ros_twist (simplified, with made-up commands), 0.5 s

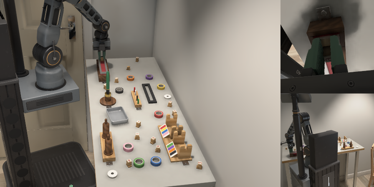R 385 92 918, 0 0 -100, 95 -31 0, 14. Base. Camera -271 -1518 1729, 43 74 -52, 88 -47 5

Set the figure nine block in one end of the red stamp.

twist: {linear: {x: 0.000, y: 0.000, z: -0.001}, angular: {x: 0.00, y: 0.00, z: 0.00}}
gripper: {position: 0.026}
cmd_vel: {linear: {x: 0.000, y: 0.000}, angular: {z: 0.000}}
